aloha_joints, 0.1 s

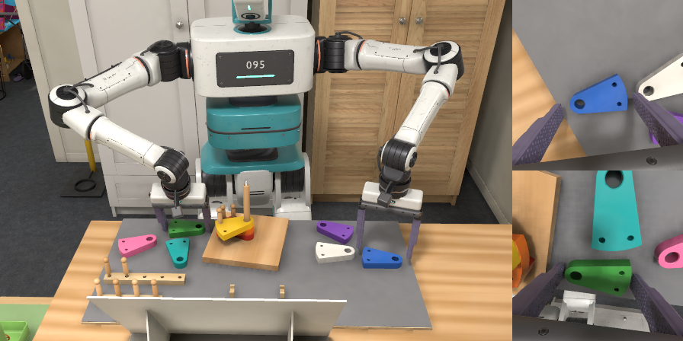R joints 86 48 -106 108 -80 81 -115, 333 -204 830, -34 4 -94, -12 -99 0, 103. L joints 105 44 -125 91 -79 66 17, 498 279 857, 0 0 -100, -40 -92 0, 108. Torso joints 361. Base. Camera 1426 -102 1681, -84 7 -53, 9 100 -1
[1.829, 0.772, -2.177, 1.588, -1.376, 1.153, 0.304, 0.84, 1.495, 0.835, -1.847, 1.890, -1.396, 1.416, -2.015, 0.80, 0.361, 0.000, 0.000, 0.000]

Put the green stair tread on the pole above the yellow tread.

[1.829, 0.772, -2.177, 1.588, -1.376, 1.153, 0.304, 0.84, 1.495, 0.833, -1.847, 1.888, -1.395, 1.417, -2.016, 0.44, 0.361, 0.000, 0.000, 0.000]
